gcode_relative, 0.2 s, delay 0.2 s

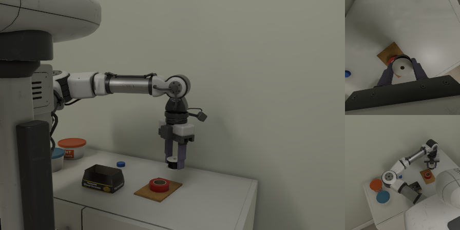R 637 -174 894, 1 -1 -100, -50 -86 0, 47. Camera -158 -470 1204, 91 36 -20, 37 -93 5

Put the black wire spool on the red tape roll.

G91 G1 X-1.4 Y6.9 Z-8.8 A0.0 B0.0 C0.0 S41.9
